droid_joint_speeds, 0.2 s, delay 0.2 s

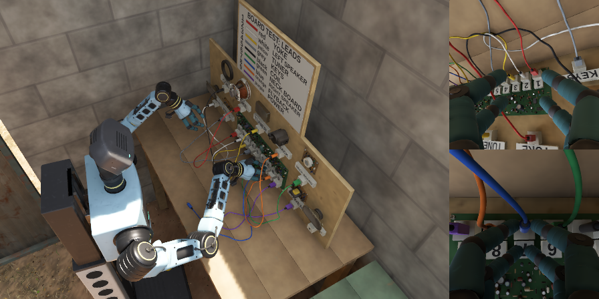R joints 48 -10 -57 71 -8 -67 -38, 622 128 77, 82 18 -55, -21 98 1, 11, tips 19 -12 132, 19 15 131, -19 8 131, -19 -9 131. L joints -9 50 41 128 73 -96 -95, 425 398 174, 59 -19 -78, 31 95 0, 39, tips 19 28 131, 19 -28 131, -19 -28 131, -19 28 131. Torso joints 616. Base. Camera 169 -757 1318, 21 63 -75, 95 -31 0

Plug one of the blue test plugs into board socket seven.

[0.01, -0.03, 0.00, -0.02, -0.03, -0.03, 0.04, 1.00, 0.001, 0.101, -0.061, 0.000, -0.138, -0.098, 0.000, -0.119, -0.106, 0.000, 0.124, -0.106, 0.00, 0.00, 0.00, 0.00, 0.00, 0.00, 0.00, 0.65, 0.000, 0.000, 0.000, 0.000, 0.000, 0.000, 0.000, 0.000, 0.000, 0.000, 0.000, 0.000, 0.000, 0.000, 0.000, 0.00]
